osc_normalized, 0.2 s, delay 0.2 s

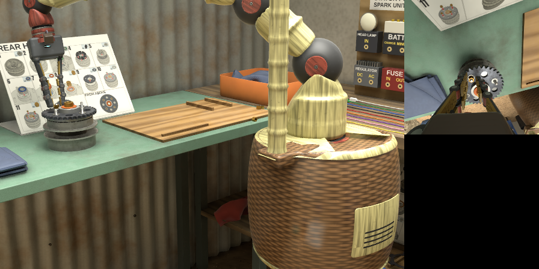R 560 512 966, -24 -1 -97, -15 -99 5, 21. Base. Camera -975 1071 1306, 79 -55 -27, -57 -82 -1

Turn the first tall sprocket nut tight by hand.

[0.001, 0.004, -0.014, 0.058, 0.018, 0.400, 0.68, 0.000, 0.000, 0.000]
